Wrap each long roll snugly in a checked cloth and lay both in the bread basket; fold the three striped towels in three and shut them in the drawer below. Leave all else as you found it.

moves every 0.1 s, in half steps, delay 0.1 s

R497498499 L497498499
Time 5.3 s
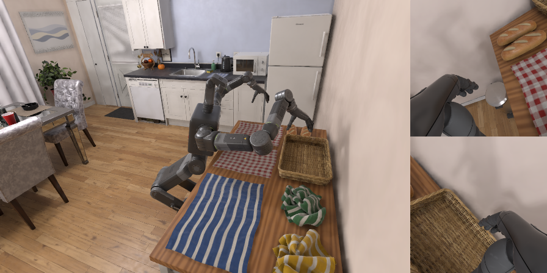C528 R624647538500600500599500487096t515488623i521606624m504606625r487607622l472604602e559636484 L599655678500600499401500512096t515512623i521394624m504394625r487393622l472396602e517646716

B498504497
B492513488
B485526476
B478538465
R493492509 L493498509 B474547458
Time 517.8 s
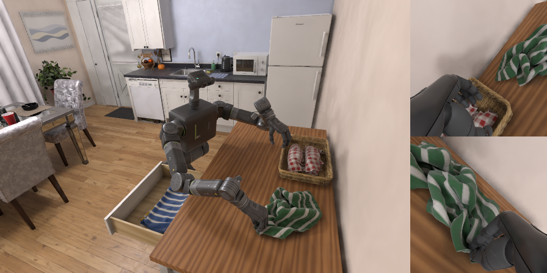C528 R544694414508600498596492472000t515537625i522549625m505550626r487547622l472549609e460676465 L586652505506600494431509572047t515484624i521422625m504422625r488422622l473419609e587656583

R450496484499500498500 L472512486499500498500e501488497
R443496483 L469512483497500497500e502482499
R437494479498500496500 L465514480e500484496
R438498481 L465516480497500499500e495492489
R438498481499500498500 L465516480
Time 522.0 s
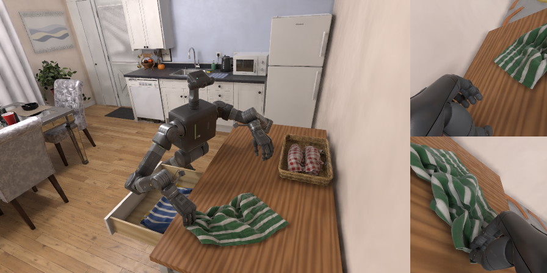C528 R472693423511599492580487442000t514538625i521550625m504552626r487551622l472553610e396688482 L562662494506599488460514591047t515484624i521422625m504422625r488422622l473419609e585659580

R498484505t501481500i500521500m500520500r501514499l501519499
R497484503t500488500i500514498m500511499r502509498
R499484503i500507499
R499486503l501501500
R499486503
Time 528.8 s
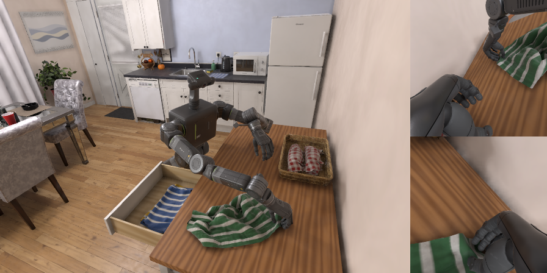C528 R568696419501600499599499486015t514527625i521559625m504555626r488557621l472558610e486654472 L562662494506599487460514591047t515484624i521422625m504422625r488422622l473419609e585659580

R501506502t500507500i500496500m500494500r500495500l500494500
Rt500507500i500496501m500494500r500495500l500494500
Rt500507499i500496500r500495500
Rt501508500i500494500r500495500
Rt501507500i500493499
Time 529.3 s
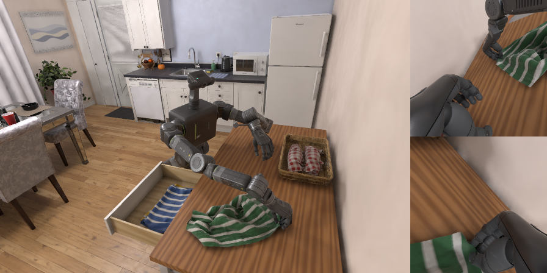C528 R569696419502600499599498486001t514534625i521553626m504547626r488550622l472549610e487654472 L562662494506599487460514591047t515484624i521422625m504422625r488422622l473419609e585659580

Rt501502500
Rt501510497i499495498m501497498
Rt502517494i499492497m501495497
Rt503522492i499490496m501494497
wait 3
R494492507501500497500
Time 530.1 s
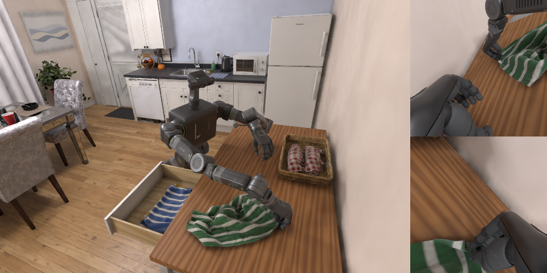C528 R569696419502600499599498486000t515536625i522550625m504548626r488547622l472549610e487654472 L562662494506599487460514591047t515484624i521422625m504422625r488422622l473419609e585659580

R491478510500500496500
R488464512
R488458512498500494500
R488458512499500494500
R489462511500500496500
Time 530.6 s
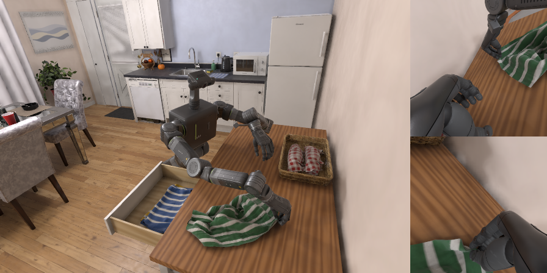C528 R567690421505600498599495486000t515537625i522550626m504548626r488547622l472549610e480659469 L562662494506599487460514591047t515484624i521422625m504422625r488422622l473419609e585659580

R495474509
R498488505
hold
hold
hold
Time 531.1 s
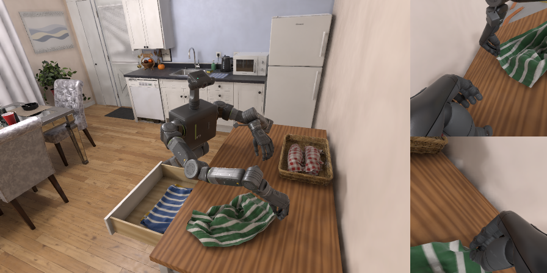C528 R566686422506600499599494486000t515537625i522550626m504548626r488547622l472549610e479659468 L562662494506599487460514591047t515484624i521422625m504422625r488422622l473419609e585659580

R497480508498500496500 L504494516500504500500
R493462514499500492500 L513490529498508501500e518498532
R490442522498500490500 L519486544497512499500
R488434529498502490500 L522484552496514500500
R489426531499502487500 L523484553497516499500
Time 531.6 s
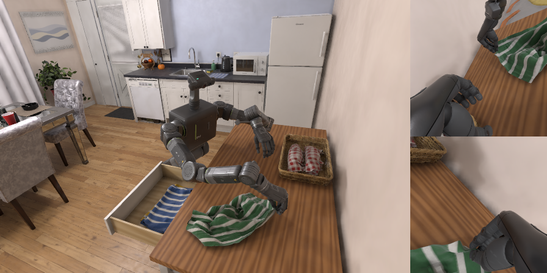C528 R565676425512599497598487485000t515537625i522550626m504548626r488547622l472549610e475661466 L565660501505599485467515593047t515484624i521422625m504422625r488422622l473419609e589659588

R488428533499502487500 L524486551497516499500
R488430533498502486500 L521488543496516500500
R489434535498502486500e479500492 L518492538496516500500
R489436540498504486500 L516492532496514500500
R489434541496506484500 L515492530496514500500
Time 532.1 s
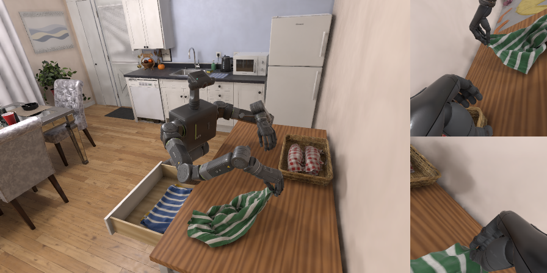C528 R563660433524597495595475483000t515537625i522550626m504548626r488547622l472549610e470662464 L570658511503598481480519596047t515484624i521422625m504422625r488422622l473419609e592661600

R489436546496506484500 L513492531496512500500
R489436546497506484500 L513492529495512498500
R490438548497504484500 L513492525496512500500
R490438548497506484500 L512494523496514500500
R490438548498506486500 L512494523496514500500
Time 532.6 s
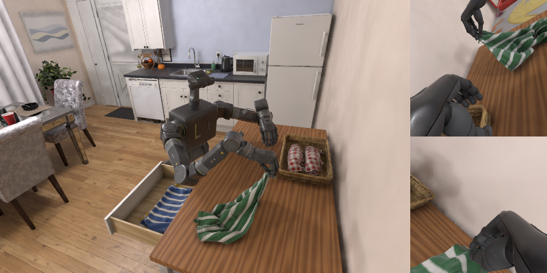C528 R561644444537592490590461479000t515537625i522550626m504548626r488547622l472549610e467663463 L574656518502597477491523597047t515484624i521422625m504422625r488422622l473419609e593663610

R490438548496506486500 L510494524496512500500
R490436548496506484500 L509494522496512500500
R490436548495508483500 L509494520496512500500
R489436546495508483500 L510494519494514501500
R488438544495510483500 L510494518494514501500
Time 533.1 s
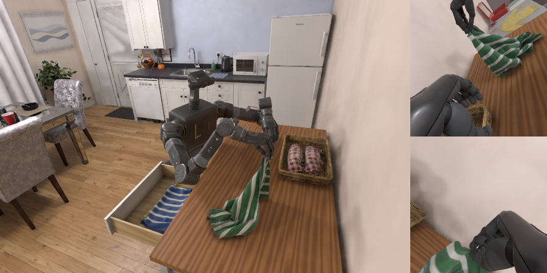C528 R559629456549586484582449475000t515537625i522550626m504548626r488547622l472549610e468661463 L576655523499596473502527596047t515484624i521422625m504422625r488422622l473419609e593665617

R489442541496510484500 L508496518496512500500
R490448537496508486500 L506496515496510500500
R491456530497506488500 L505496511496508500500
R492466523496506491500 L503496507498506501500
R496480515
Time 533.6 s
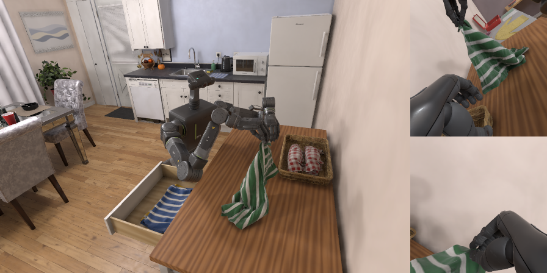C528 R558617464557579478574439472000t515537625i522550626m504548626r488547622l472549610e471658464 L578654526497595469510531595047t515484624i521422625m504422625r488422622l473419609e593667621

L496498502500502500500
hold
hold
L498498501
hold
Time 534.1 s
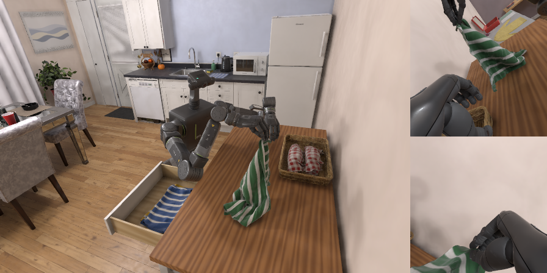C528 R558616464557579477574439472000t515537625i522550626m504548626r488547622l472549610e472657464 L578654526496595469511531594047t515484624i521422625m504422625r488422622l473419609e593667621

hold
R496498500
R495498498
hold
hold
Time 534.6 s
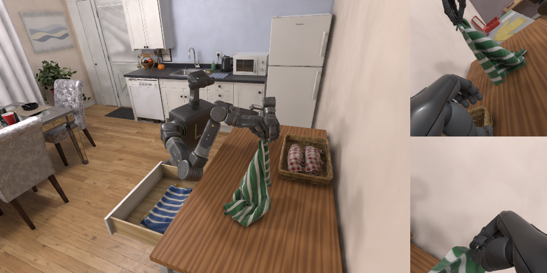C528 R558616464557579477574439472000t515537625i522550626m504548626r488547622l472549610e472657464 L578654526496595469510531594047t515484624i521422625m504422625r488422622l473419609e593667621

hold
hold
hold
hold
hold
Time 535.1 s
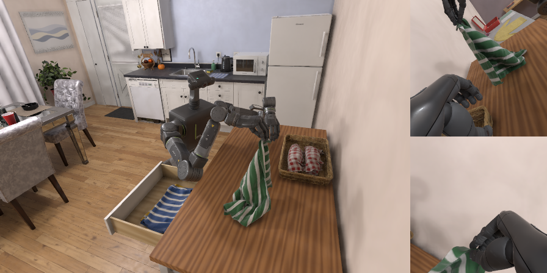C528 R558616464557579477574439472000t515537625i522550626m504548626r488547622l472549610e472657464 L578654526496595469510531594047t515484624i521422625m504422625r488422622l473419609e593667621

hold
hold
hold
hold
hold
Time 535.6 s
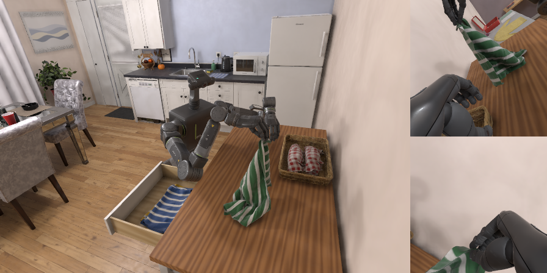C528 R558616464557579477574439472000t515537625i522550626m504548626r488547622l472549610e472657464 L578654526496595469510531594047t515484624i521422625m504422625r488422622l473419609e593667621

hold
hold
hold
hold
hold
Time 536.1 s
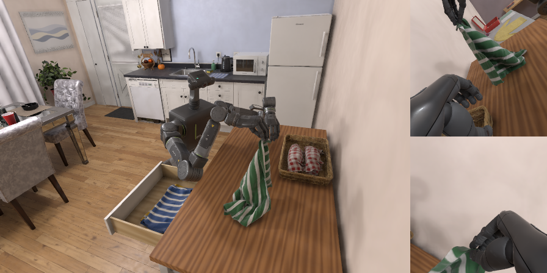C528 R558616464557579477574439472000t515537625i522550626m504548626r488547622l472549610e472657464 L578654526496595469510531594047t515484624i521422625m504422625r488422622l473419609e593667621

hold
hold
hold
hold
hold
R498500501 L498500501
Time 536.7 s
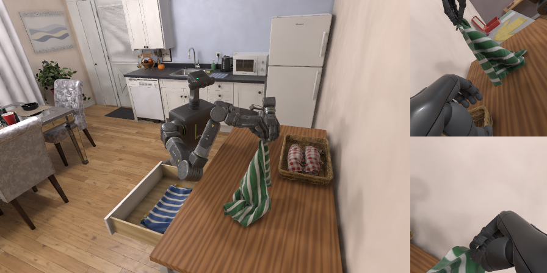C528 R558616464557579477574439472000t515537625i522550626m504548626r488547622l472549610e472657464 L578654526496595469510531594047t515484624i521422625m504422625r488422622l473419609e593667621

Re494500501 Le496496506
R498500501e489498505 L498500501e493490509
R496498502e485494506 Le490486513
Re483496507 Le488486514
Re481492510 Le485484515
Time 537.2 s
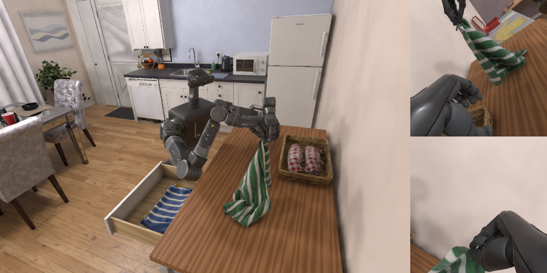C528 R558616464557579477574438472000t515537625i522550626m504548626r488547622l472549610e469656465 L578654526496595469511531594047t515484624i521422625m504422625r488422622l473419609e591664624

Re479490511 Le484480518
Re477488512 Le482476519
Re475488513 L498502501e483474520
Re475486513 Le482472519
Re475486513 Le482474519
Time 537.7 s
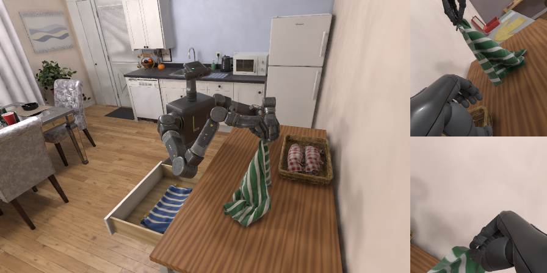C528 R558616464557579477574438472000t515537625i522550626m504548626r488547622l472549610e463653468 L578655526496595469511531594047t515484624i521422625m504422625r488422622l473419609e587658628

Re478486514 Le483474516
Re478484514 Le483472516
Re478484514 L498498501e485472515
Re479482511 Le486472513
Re481484510 Le488474512
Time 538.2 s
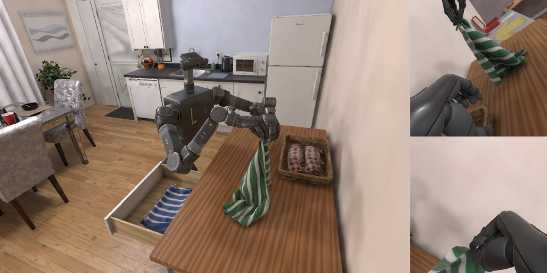C528 R558616464557579477574439472000t515537625i522550626m504548626r488547622l472549610e458649471 L578655526496595469510531595047t515484624i521422625m504422625r488422622l473419609e583651632

R498496501e484486509 L498496501e489478509
Re489488509 Le490482507
R496496502
Re493494505 Le495490504
R496496502
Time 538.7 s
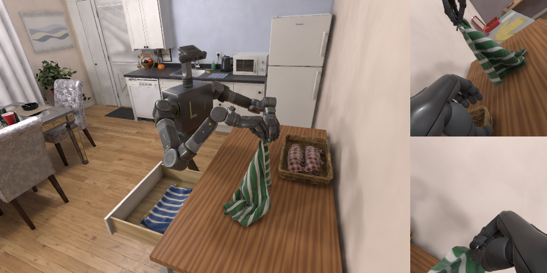C528 R558616464557579477574439472000t515537625i522550626m504548626r488547622l472549610e455647473 L579655526496595469510531595047t515484624i521422625m504422625r488422622l473419609e581648634

hold
L496498502
R498496501
hold
hold
hold
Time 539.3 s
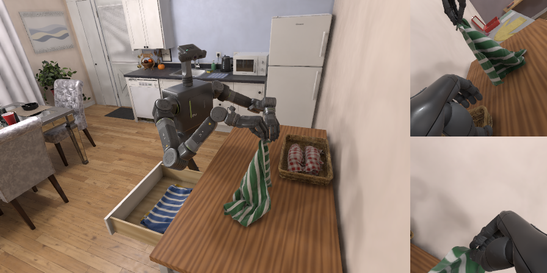C528 R558616464557579477574439472000t515537625i522550626m504548626r488547622l472549610e455646473 L578655526496595469510531595047t515484624i521422625m504422625r488422622l473419609e581647634

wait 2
R498496501500502500500 L494500496501494506500t500503500i500497500m500498500r500497500l500498500
R498494501500504500500 L491502493502486514500
R498492501502506499500 L486506488501478523500t500502500
R498492501501508497500 L485508485503474527500
R498492501499508498500 L482510484502472530500
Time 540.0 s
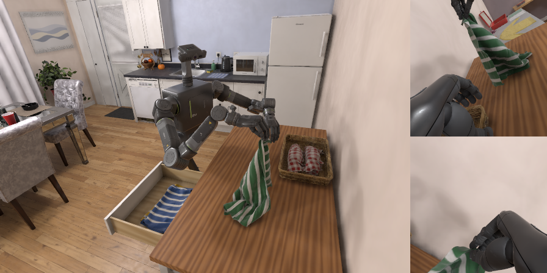C528 R558615464557579476572438469000t515537625i522550626m504548626r488547622l472549610e456646473 L576656524487594469494530595052t515487624i521420625m504420625r488419622l472418609e580649633

R498492501500508500500 L482510484502472530500
R498490501500510500500 L485510485503470532500
R499492503500510500500 L485510485503470532500
R499492503500508500500 L487510484499470529500
R498492501500508500500 L485510485497470528500
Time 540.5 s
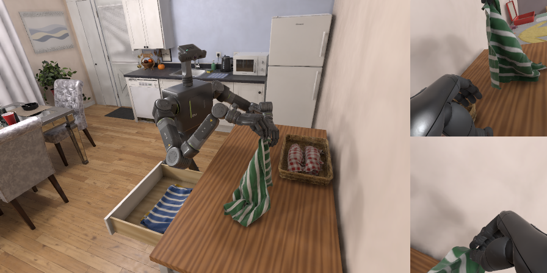C528 R558614464555579471570438463000t515537625i522550626m504548626r488547622l472549610e459645474 L572659519471589465463523590052t515486624i521420625m504420625r488419622l472418609e577655629

R496492502500508500500 L486512487491470525500
R496492502500508500500 L486512487489470524500
R497492503500508500500 L486512487489468524500
R499492503500508500500 L486512487489468524500
R499494503500506500500 L486512487489468524500
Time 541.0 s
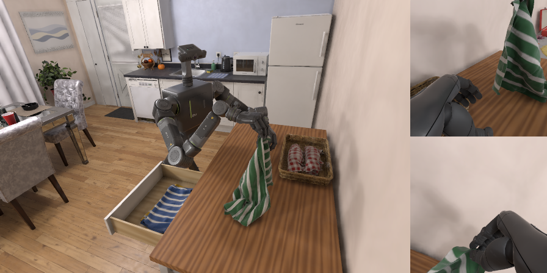C528 R558612464552579468567438458000t515537625i522550626m504548626r488547622l472549610e462645475 L569662515464578449436518574052t515486624i521420625m504420625r488419622l472418609e569664629

R498494501500506500500 L486514487489468524500
R498494501500506500500 L486512488488470523500
R498492501500506500500 L487512490489474520500
R498494501500506500500 L492508491492478517500
R499494503 L492506492494484511500
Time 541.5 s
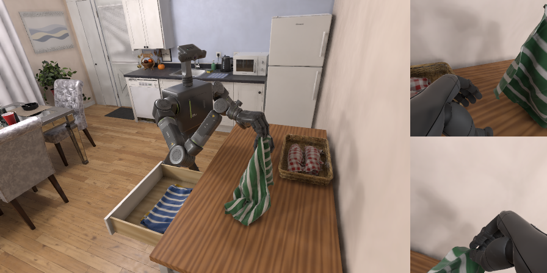C528 R558611464551579465565439455000t515537625i522550626m504548626r488547622l472549610e464644475 L566665511464566434417510555052t515486624i521420625m504420625r488419622l472418609e558674626

L496502495496490506500
hold
L499498503
hold
hold
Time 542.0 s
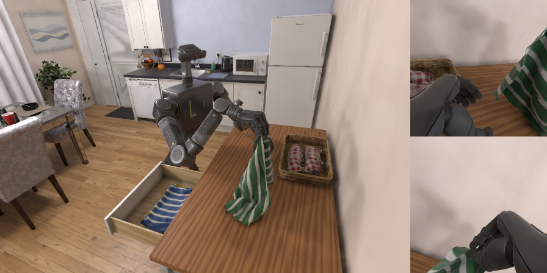C528 R558611464550579465565439455000t515537625i522550626m504548626r488547622l472549610e464644475 L566666511465564431415509551052t515486624i521420625m504420625r488419622l472418609e555676626

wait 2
Le507494501
L497496499e531476511
Le554456520
L498498501e563444525
Le562440523
